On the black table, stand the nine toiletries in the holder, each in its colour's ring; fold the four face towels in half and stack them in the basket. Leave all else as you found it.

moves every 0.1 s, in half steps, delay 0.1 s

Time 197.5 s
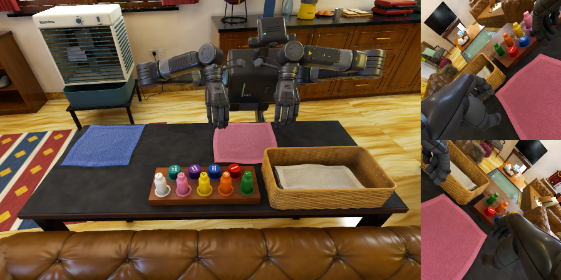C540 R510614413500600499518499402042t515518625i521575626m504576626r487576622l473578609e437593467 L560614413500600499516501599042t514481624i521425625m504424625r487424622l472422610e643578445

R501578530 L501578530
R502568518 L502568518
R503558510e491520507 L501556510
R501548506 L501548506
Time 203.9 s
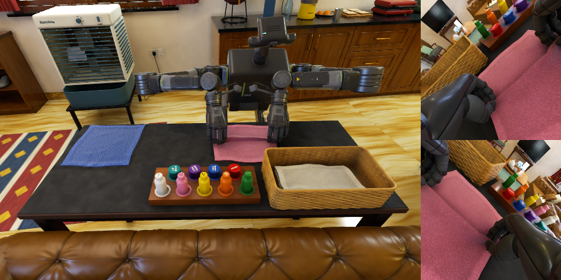C540 R510640419500600499518499402000t516546620i521561625m504560624r487557622l473559609e432603472 L560640420500600499516501599000t517454620i521439625m504441624r487443622l473441610e643589440

R500506504m500491497r500499500l500498500 Lm500508497r500502500
Rr500499500 L502504504i499520493
Rt503522489i499480493r500499500
Rt503522488m501492497r500499500 Lt502478488i499520492r500501500l500501500
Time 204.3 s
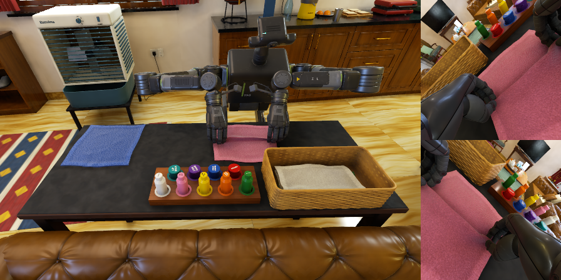C540 R510640419500600499518499402000t516546621i521561625m503558624r487556622l472557609e432604472 L560640420500600499516501599000t517455620i521439625m504442624r487445622l473443610e644589441

Rr500499500l500499500 L500506504t502477488m500508497r500501500
Rt503523488i500479492m501491497r500498500 Li497520492
Rl500499500 Lr500501500l500501500
Rt503524487m501491496 Lt502477488i498521492m501509497
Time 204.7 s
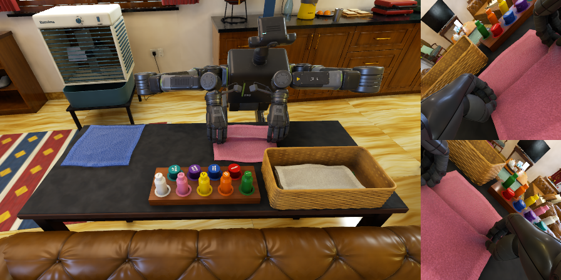C540 R510640419500600499518499402000t517546621i521561626m504558625r487554622l472556609e432603472 L560640420499600499516501599000t517454621i521440626m504443624r487446622l473444610e644589441

Rl500499500 Lr500501500
R502506504 L504504502t503476487l500501500
R502502504m500491496 L504502502i500522491r500501500
R502498504 L504498502
R504492504 L504492502m501509496
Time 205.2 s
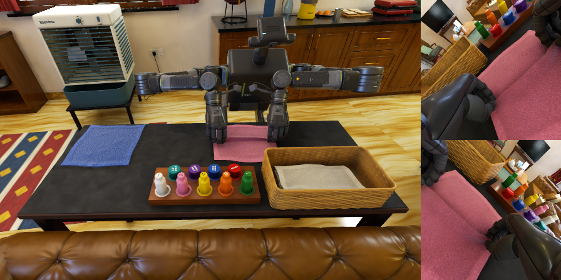C540 R510640419500600499518499402000t517546621i523561626m504557625r487553622l472555609e432603472 L559640420500600499516501599000t515455621i517440626m504443625r487448622l473445610e643589440

R504486504r500499500 L504486502
R502480502 L504478500t504475487
R502474500t502524487i497479491 L502474500
R502470498 L502470496l500501500
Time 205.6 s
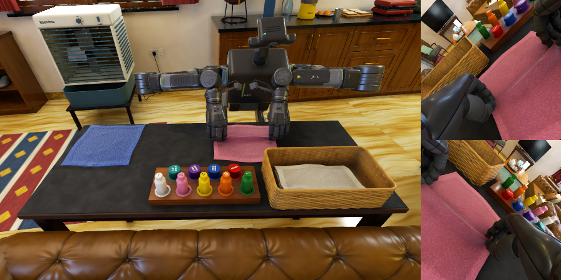C540 R510637420500600500518500402000t517546621i523561626m504556625r487552622l472555609e432603472 L560637420500600500516500599000t515455621i516440626m504443625r487448622l473446610e644588441

R503470494 L503470494
R503468490l500499500 L505468490r500501500
R505466486 L505466486
R505462484 L505464484
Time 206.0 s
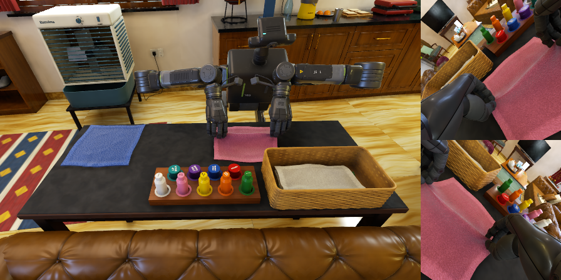C540 R510631418500600500518500402000t517546621i522561626m503556625r487552622l472554609e433600471 L560631418500600500516500599000t515454621i516440626m504443625r487448622l473446610e644585442

R505462484 L503464484
R503462484 L503462484
R506464482 L503462484e497486506
R506464482 L505462484e501484508
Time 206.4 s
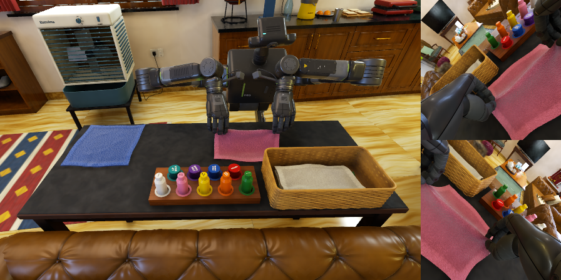C540 R511624415500600500518500402000t517546621i522561626m503556625r487552622l472554609e435598468 L561624415500600500516500599000t515454621i516440626m504443625r487449622l473446610e644583443

R505462484e513482485 L505464484
R503464484e513484485 L506466482
R503462484e513482487 L506462482
R505464486e517484489 L505462484
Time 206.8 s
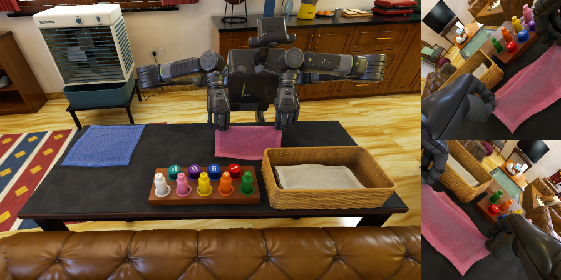C540 R511617411500600500518500402000t517546621i522561626m503556625r487552622l472554609e438594466 L561617411500600500516500599000t515454621i516440626m504443625r487449622l473446610e644580445

R505468486 L503466486
R503470486 L503470486
R503472486 L503472488
R505474490 L505474490
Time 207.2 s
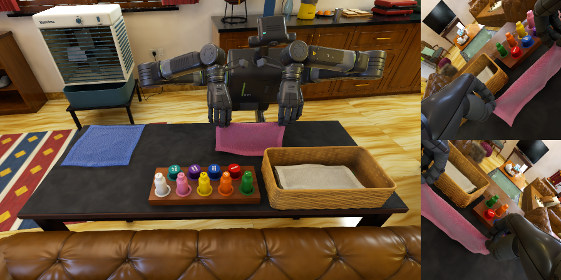C540 R512611408500600500518500402000t517546621i522561626m503556625r487552622l472554609e440591464 L562611408500600500516500599000t515454621i516440626m504443625r487449622l473446610e643578445

R505476492 L505478494
R503480494 L503482494
R503484494 L503486494
R502488496 L502488496
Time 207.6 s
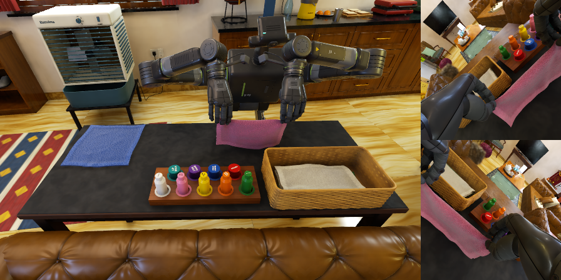C540 R512607406500600500518500402000t517546621i522561626m503556625r487552622l472554609e442589463 L562607406500600500516500599000t515454621i516440626m504443625r487449622l473446610e643576446

R502490498 L502492498
hold
hold
hold
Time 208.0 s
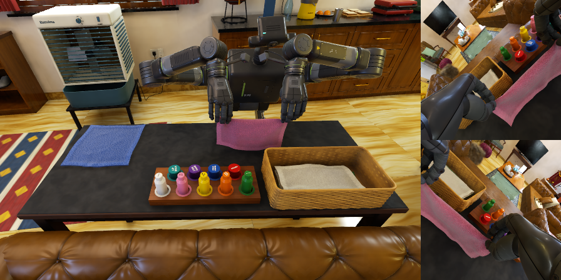C540 R512606405500600500518500402000t517546621i522561626m503556625r487552622l472554609e443589462 L562606406500600500516500599000t515454621i516440626m504443625r487449622l473446610e642576446

hold
R504494500 L504494502
R508490501 L506488501
R512484499 L510482499
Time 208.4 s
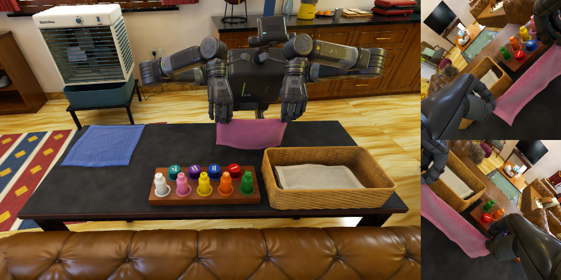C540 R513605405500600500518500402000t517546621i522561626m503556625r487552622l472554609e443588462 L563605406500600500516500599000t515454621i516440626m504443625r487449622l473446610e643576446

R514478497 L514478497
R516474495 L518474498
R520470496 L520470496
R525464494 L525464494
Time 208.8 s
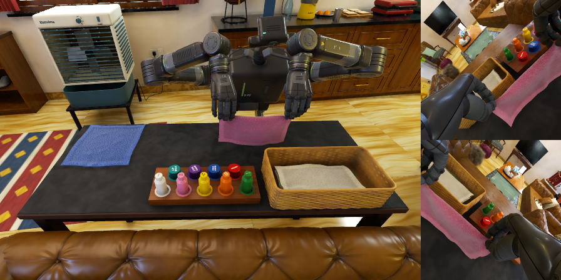C540 R515602404500600500518500402000t517546621i522561626m503556625r487552622l472554609e446586460 L565601405500600500516500599000t515454621i516440626m504443625r487449622l473446610e644575447

R527458494 L527458492
R529454493 L529454493
R531452493 L531454491
R535454489 L533456489
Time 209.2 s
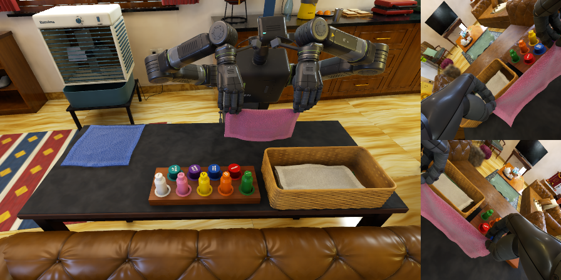C540 R521594403500600500518500402000t517546621i522561626m503556625r487552622l472554609e451582457 L570593403500600500516500599000t515454621i516440626m504443625r487449622l473446610e645573449

R537458485 L535458485
R540464481e546472484 L540464481
R544470478 L544472476e513498509
R545480474 L545482474
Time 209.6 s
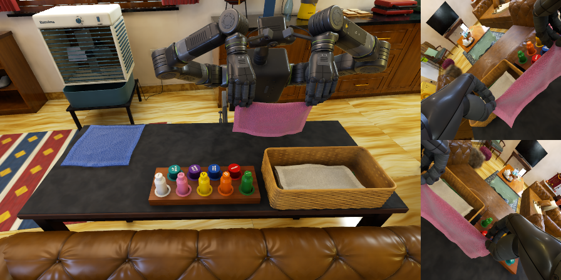C540 R528586399500600500518500402000t517546621i522561626m503556625r487552622l472554609e460576454 L578586399500600500516500599000t515454621i516440626m504443625r487449622l473446610e647572450

R547488470 L545488470
R545496468 L545494468
R545500466 L545498468
R543498468 L545500468
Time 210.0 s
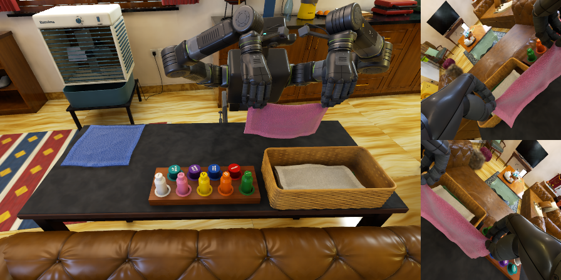C540 R537584393500600500518500402000t517546621i522561626m503556625r487552622l472554609e470573450 L587584393500600500516500599000t515454621i516440626m504443625r487449622l473446610e651573452

R545498468 L545500468
R545500468 L545500468
R545500468 L543498468
R543500468 L543498468
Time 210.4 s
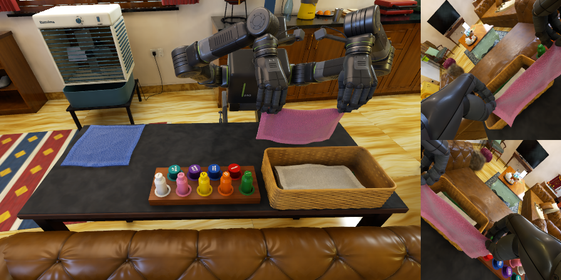C540 R546584386500600500518500402000t517546621i522561626m503556625r487552622l472554609e479572446 L596585386500600500516500599000t515454621i516440626m504443625r487449622l473446610e653576452

R543500468 L543498468e506506501
R543500468 L545500468
R543502468 L543504470
R541514472 L541516472
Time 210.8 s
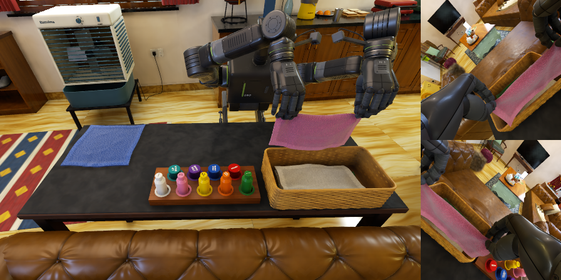C540 R555585379500600500518500402000t517546621i522561626m503556625r487552622l472554609e491571443 L605585379500600500516500599000t515454621i516440626m504443625r487449622l473446610e655577452

R534528477 L534528477
R521540490 L519538490
R508546503 L506546505
R497548514 L499546516
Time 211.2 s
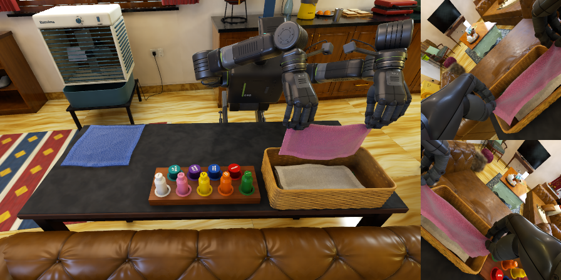C540 R562591375500600500518500402000t517546621i522561626m503556625r487552622l472554609e498573441 L611591375500600500516500599000t515454621i516440626m504443625r487449622l473446610e658581452

R496544520 L496544520
R498538522 L498536522e523518510
R498532522 L498532520e521514512
R498526520 L498524518
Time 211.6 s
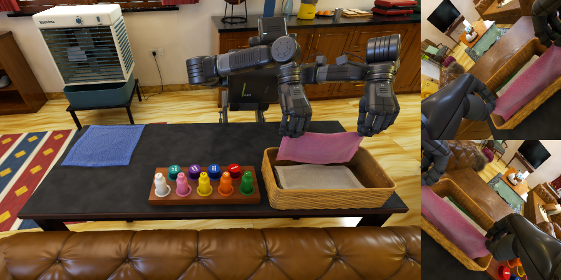C540 R561600378500600500518500402000t517546621i522561626m503556625r487552622l472554609e492577440 L611600378500600500516500599000t515454621i516440626m504443625r487449622l473446610e663586453

R497522516 L499522516
R497514512 L497514514
R499510510 L497510512
hold
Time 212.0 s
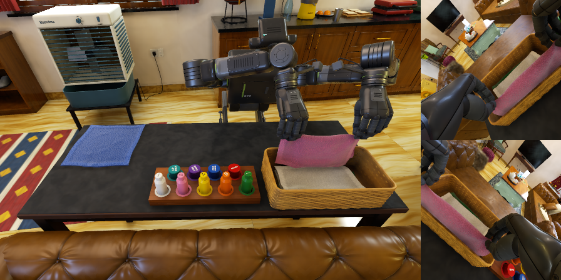C540 R561605380500600500518500402000t517546621i522561626m503556625r487552622l472554609e489579439 L611605381500600500516500599000t515454621i516440626m504443625r487449622l473446610e667588455

R498500504
hold
hold
hold
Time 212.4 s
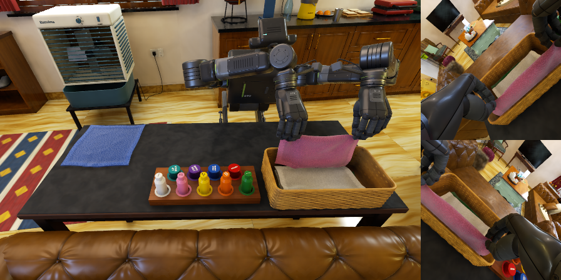C540 R561605381500600500518500402000t517546621i522561626m503556625r487552622l472554609e488580439 L610605381500600500516500599000t515454621i516440626m504443625r487449622l473446610e667589456

hold
hold
hold
R496496502 L496496502
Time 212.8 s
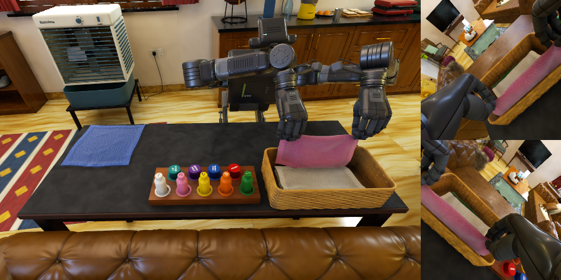C540 R561605381500600500518500402000t517546621i522561626m503556625r487552622l472554609e488580439 L610605381500600500516500599000t515454621i516440626m504443625r487449622l473446610e667589455

hold
hold
hold
hold
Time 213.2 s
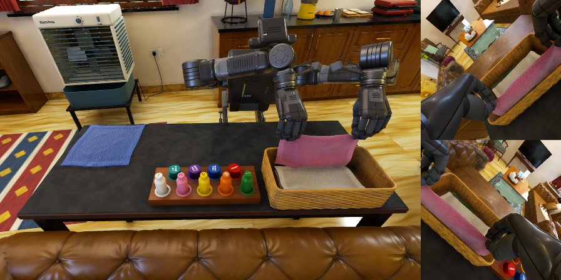C540 R561605381500600500518500402000t517546621i522561626m503556625r487552622l472554609e488580439 L610605381500600500516500599000t515454621i516440626m504443625r487449622l473446610e667588455

R498498500 L498498500
R498498496 L499498494
R499500490 L499500488
R499500484 L499500484
R498502480 L498500480
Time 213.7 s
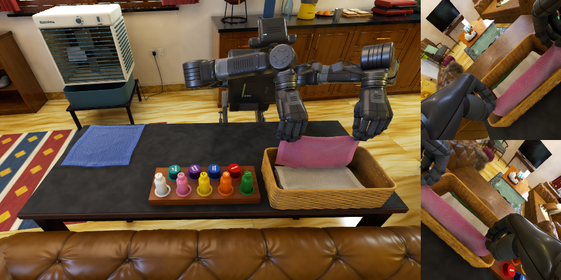C540 R561605379500600500518500402000t517546621i522561626m503556625r487552622l472554609e489580439 L610605379500600500516500599000t515454621i516440626m504443625r487449622l473446610e666589455

R498502476 L498500476
R498506474498500500500 L496504474498500500500
R499510472496500500500 L497510472496500500500
R498516474494500499500 L498516474494502499500
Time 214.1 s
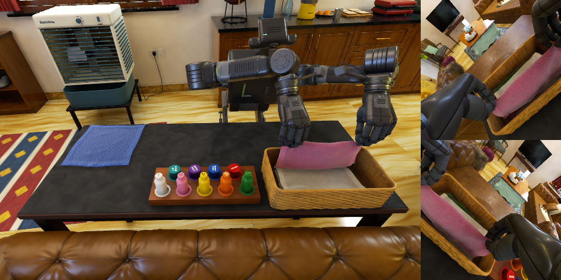C540 R561606374500600500518500402000t517546621i522561626m503556625r487552622l472554609e491581438 L610606374500600499516501599000t515454621i516440626m504443625r487449622l473446610e664589452

R498518476492500499500 L498518478490502499500
R500522480488498501500 L498520480488500499500
R498522482486498501500 L498522482486500499500
R498524482484498501500 L498524482484502499500
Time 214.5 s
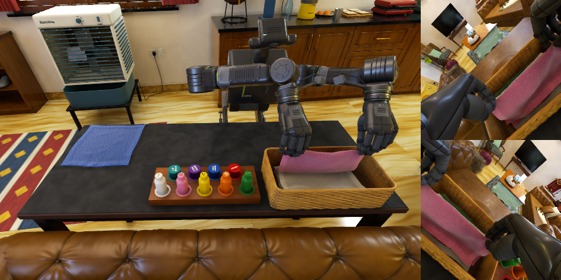C540 R562611368499600493519494402000t517547621i522561626m503556625r487552622l472554609e492584437 L610611369500600493517507598000t515454621i516440626m504443625r487449622l473446610e664592451

R498524482482500498500 L500524482482502500500
R499526484482498498500 L500524482482502500500e514520505
R499524484482498500500 L500524482482502500500e512518505
R498524482482498500500 L500526482482502498500
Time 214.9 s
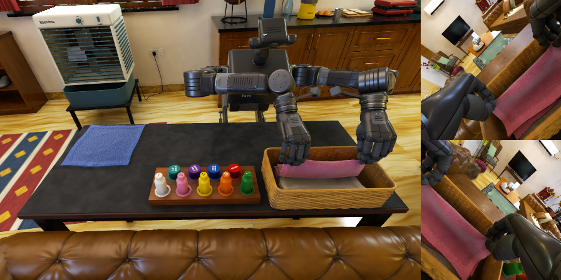C540 R562616364500598482520482404000t517547621i522561626m503556625r487552622l472554609e489587436 L610616364500598482518518597000t515454621i516440626m504443625r487449622l473446610e666596452

R497524484482498500500 L497524484482502500500
R497528484484498499500 L497526484484502501500
R498528482484498499500 L498526482484500501500
R498524482486500499500i497478491 L500526482486500499500
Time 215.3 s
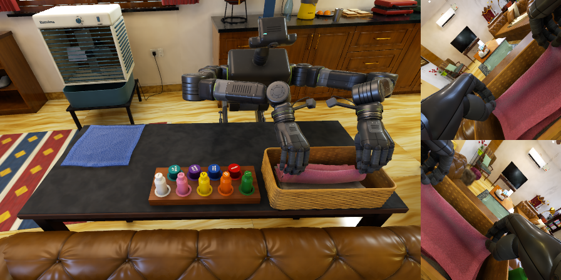C540 R561621360500596470521471407000t517547621i522561626m503556625r487552622l472554609e486590435 L610621360500595470520529594000t515454621i516439626m504442625r487449622l473446610e669600453

R497524484488500501500 L497526484488500499500
R499522484490500501500 L497524484490502499500
R499522486 L499520486
R499520488 L499516488
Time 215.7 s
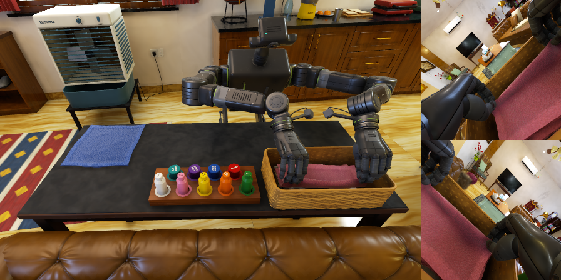C540 R561627356500593463521464409000t515547621i518561626m503556624r487552622l472554609e486594435 L610627356500593463520536591000t515454621i516439626m504442625r487449622l473446610e669604453

R497514490 L499512490
R497510492 L497510492
R498506496 L498506496
L498502498
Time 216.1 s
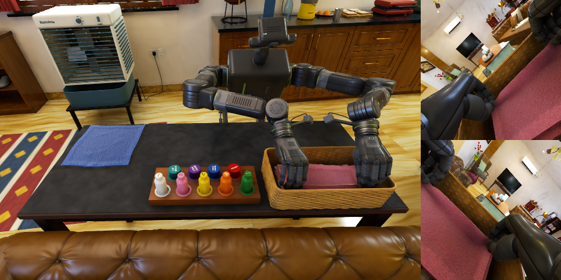C540 R561630353500593463521464409000t515547621i518561626m503556624r487552622l472554609e487596434 L610630353500593463520536591000t515454621i516439626m504442625r487449622l473446610e668606452

hold
R498496502
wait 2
Rt504520490i502480493m501494497r500501500l500501500 Lt503479489i503521492m500509496r500498500l500499500
Rt502505497i502490496m501500499r500507500l499507501 Lt502494497i504512495m500502498r500493500l500494500
